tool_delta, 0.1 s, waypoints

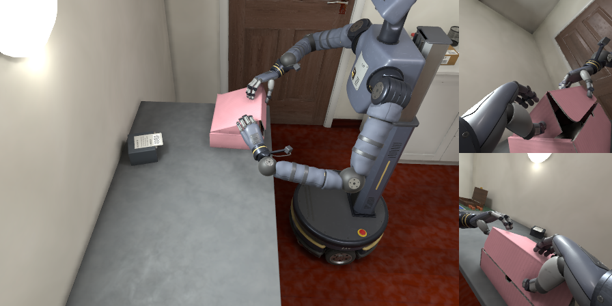R 143 937 1294, -25 82 -52, -85 -44 -28, 65, tips 16 8 125, 21 87 126, 4 89 125, -12 91 122, -28 86 109. L 90 945 1120, -21 38 90, 32 90 -31, 44, tips 15 -17 124, 21 -76 125, 4 -76 125, -13 -77 122, -28 -78 110. Base. Camera 1879, 1 70 71, 100 -1 0

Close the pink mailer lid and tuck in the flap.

R497499503496500497483t499506500i500498500m500497500r500500500l500498500 L500499500500500499499t501498500i500500500m500500500r500501500l500500500 B500500501
